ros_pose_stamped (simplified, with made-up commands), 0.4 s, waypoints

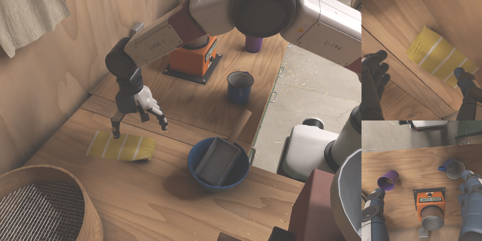R 434 -82 296, 0 0 -100, 0 100 0, 126, tips 0 -75 145, 23 74 147, 0 74 147, -23 74 147. L 682 390 87, 0 0 -100, 70 71 0, 115, tips 0 67 145, 23 -65 147, 0 -65 147, -23 -65 147. Camera 334 828 689, 30 -61 -73, -91 -41 -3
right_pose: {position: {x: 0.4338, y: -0.0822, z: 0.2956}, orientation: {x: 0.000, y: -1.000, z: -0.001, w: 0.001}}
right_gripper: {position: 0.1261}
right_thumb: {thumb_x: 0.0000, thumb_y: -0.0753, thumb_z: 0.1451}
right_index: {index_x: 0.0230, index_y: 0.0737, index_z: 0.1467}
right_middle: {middle_x: 0.0000, middle_y: 0.0737, middle_z: 0.1467}
right_ring: {ring_x: -0.0230, ring_y: 0.0737, ring_z: 0.1467}
left_pose: {position: {x: 0.6818, y: 0.3904, z: 0.0866}, orientation: {x: -0.381, y: -0.925, z: -0.001, w: 0.001}}
left_gripper: {position: 0.1146}
left_thumb: {thumb_x: 0.0000, thumb_y: 0.0671, thumb_z: 0.1451}
left_index: {index_x: 0.0230, index_y: -0.0651, index_z: 0.1466}
left_middle: {middle_x: 0.0000, middle_y: -0.0652, middle_z: 0.1468}
left_ring: {ring_x: -0.0230, ring_y: -0.0652, ring_z: 0.1467}

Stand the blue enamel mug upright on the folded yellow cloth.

right_pose: {position: {x: 0.4338, y: -0.0824, z: 0.2956}, orientation: {x: 0.000, y: -1.000, z: -0.001, w: 0.001}}
left_pose: {position: {x: 0.6040, y: 0.2691, z: 0.1050}, orientation: {x: -0.550, y: -0.834, z: 0.032, w: -0.025}}
left_gripper: {position: 0.1151}
left_thumb: {thumb_x: 0.0000, thumb_y: 0.0675, thumb_z: 0.1453}
left_index: {index_x: 0.0230, index_y: -0.0657, index_z: 0.1462}
left_middle: {middle_x: 0.0000, middle_y: -0.0647, middle_z: 0.1466}
left_ring: {ring_x: -0.0230, ring_y: -0.0656, ring_z: 0.1466}
